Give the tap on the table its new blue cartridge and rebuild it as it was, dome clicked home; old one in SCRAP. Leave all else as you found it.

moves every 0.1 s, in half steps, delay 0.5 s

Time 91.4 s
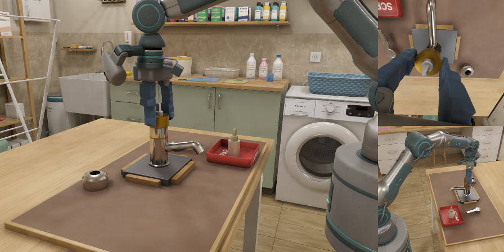C515 R477553441500600501432501427051e569460445

R510498518500594502500
R511498516500582502500
R510498510500560502500
R507498507500540502500
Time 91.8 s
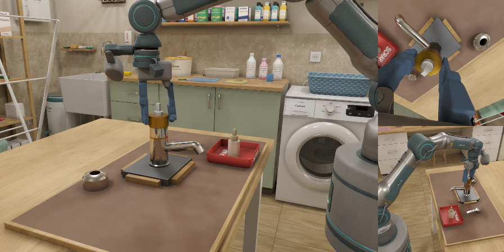C515 R475553445501600500400501495051e567462447

R505498503500520502500
hold
R502498500
hold
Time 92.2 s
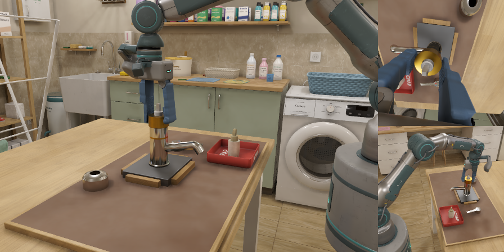C515 R476553450500600500419500559051e568461449

R502498500500500502514
hold
hold
hold
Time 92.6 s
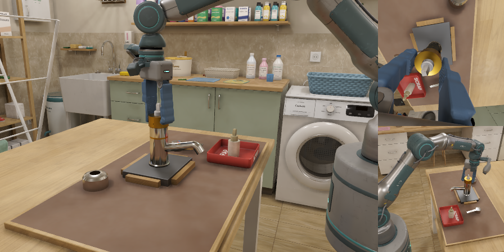C515 R477553450500600500432500573051e569461449

R504496499500496500500
R498496498500480500500
R491496498500458500500
R488496490500430500500
R490498482500410500500
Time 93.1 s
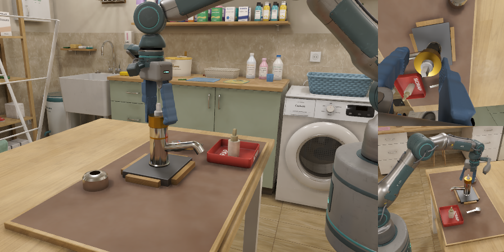C515 R477553450500600500432500573065e569460449

R495496475500400502500
R501496473498398502500
R507496474498396500500
R509498476500396500500
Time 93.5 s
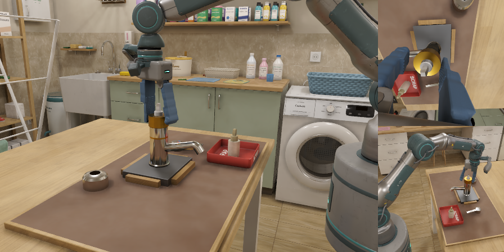C515 R476553450500600500421500562065e568461449

R516496476500396502500
R520496480500398502500
R523496483500398500500
R526498487500396500500
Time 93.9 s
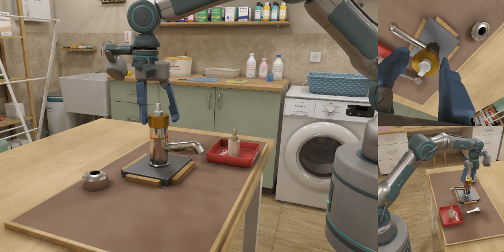C515 R474553445500600500400500496065e567463447

R527496493498396500500
R530496498498398500500
R529498502500398500500
R528498507500396500500
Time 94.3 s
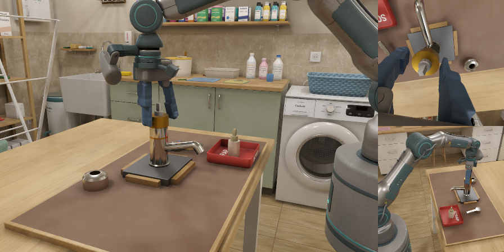C515 R476552440500600500431500427065e569461445

R527496511500396500500
R526496517500398500500
R522496520500398500500
R517498523500396500500
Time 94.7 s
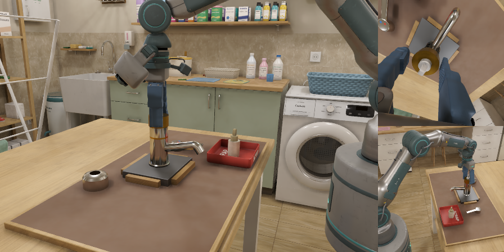C515 R482553438500600500501500400065e572457444

R511498526502396500500
R507498527502396500500
R503496526500398500500
R499496525500400500500
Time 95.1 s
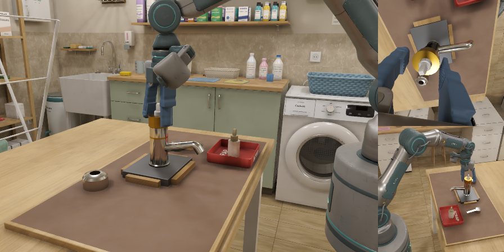C515 R487553440500600500570500429065e576454445

R492498522500406502500
R489498518500418502500
R492498510502440500500
R495496505502460500500
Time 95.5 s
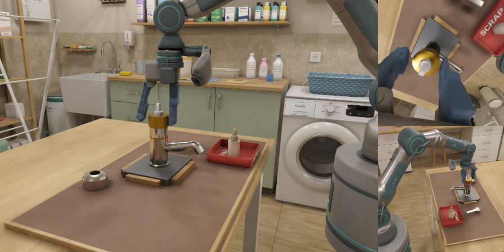C515 R489553445500600500600500498065e578452447

R496496501500480500500
hold
hold
hold
